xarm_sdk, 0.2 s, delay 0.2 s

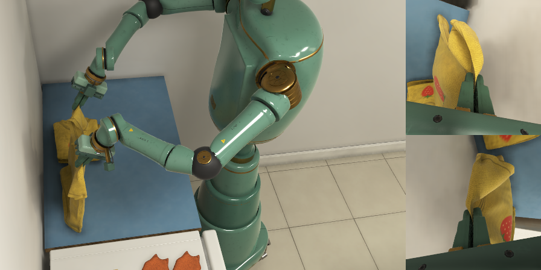R 614 -60 353, 52 16 -84, -85 8 -51, 3. L 616 196 352, 52 -13 -84, 85 8 52, 3. Base. Camera 578 1247 1620, -22 -65 -73, -97 21 10
right.set_servo_cartesian([613.6, -60.1, 352.9, -148.6, 10.4, -89.3])
right.set_gripper_position(22)
left.set_servo_cartesian([616.1, 195.8, 352.4, 148.5, 9.0, 90.0])
left.set_gripper_position(21)
base.move(0.0, 0.0, 0.0)

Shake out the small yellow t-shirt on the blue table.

right.set_servo_cartesian([549.2, -60.9, 285.5, -149.7, 10.5, -89.5])
right.set_gripper_position(42)
left.set_servo_cartesian([551.7, 195.0, 285.6, 149.8, 9.1, 89.8])
left.set_gripper_position(0)
